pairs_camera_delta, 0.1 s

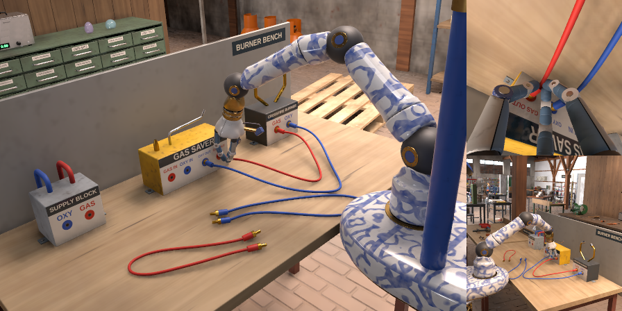R -24 3 1537, -13 81 57, -62 38 -69, 5, tips 0 -18 146, 10 0 150, -1 4 147. Base. Camera 743, -6 -89 -44

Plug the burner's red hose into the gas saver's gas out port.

position x=+3 y=+4 z=-3 rotation rx=+0.1 ry=-0.4 rz=+0.1 grip=-2 thumb thumb_x=+0 thumb_y=+6 thumb_z=-2 index index_x=-17 index_y=-4 index_z=-8 middle middle_x=+8 middle_y=-9 middle_z=-6
